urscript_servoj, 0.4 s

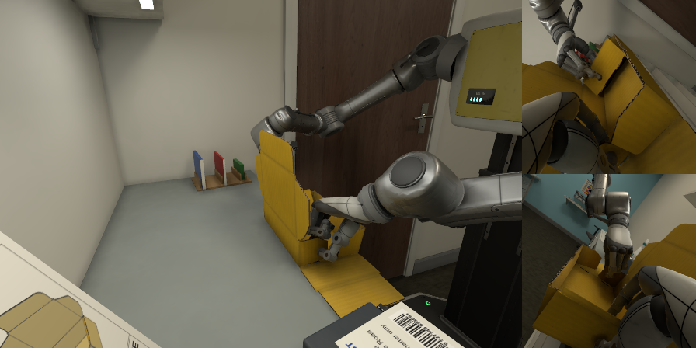R joints 36 43 -32 95 96 -61 -50, 634 -149 42, 6 32 -95, 14 93 32, 14, tips 16 32 133, 17 79 135, 7 47 75, -11 44 67. L joints 64 50 -92 104 28 -18 18, 653 58 27, 43 -7 -90, -13 98 -14, 0, tips 19 -45 122, 20 -58 124, 7 -49 68, -11 -47 60. Torso joints 766. Base. Camera 892 441 343, -30 -90 -32, -95 32 -2
servoj([0.6217, 0.7589, -0.5659, 1.6648, 1.6739, -1.0581, -0.8786]) # right
rq_move(220) # right
set_thumb([0.016, 0.032, 0.133]) # right
set_index([0.017, 0.079, 0.135]) # right
set_middle([0.007, 0.047, 0.075]) # right
set_ring([-0.011, 0.044, 0.067]) # right
servoj([1.1113, 0.8658, -1.6080, 1.8104, 0.4867, -0.3226, 0.3087]) # left
rq_move(255) # left
set_thumb([0.019, -0.045, 0.122]) # left
set_index([0.020, -0.058, 0.124]) # left
set_middle([0.007, -0.049, 0.068]) # left
set_ring([-0.011, -0.047, 0.060]) # left
set_torso([0.766])
set_base([0.000, 0.000, 0.0000])

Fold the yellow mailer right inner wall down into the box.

servoj([0.5471, 0.7235, -0.4566, 1.5937, 1.8325, -1.0523, -1.0581]) # right
rq_move(254) # right
set_thumb([0.015, 0.034, 0.133]) # right
set_index([0.017, 0.069, 0.134]) # right
servoj([1.1088, 0.8663, -1.6062, 1.8103, 0.4849, -0.3236, 0.3098]) # left
set_thumb([0.022, -0.064, 0.113]) # left
set_index([0.023, -0.041, 0.113]) # left
set_ring([-0.011, -0.046, 0.061]) # left
set_base([0.000, 0.000, -0.0001])
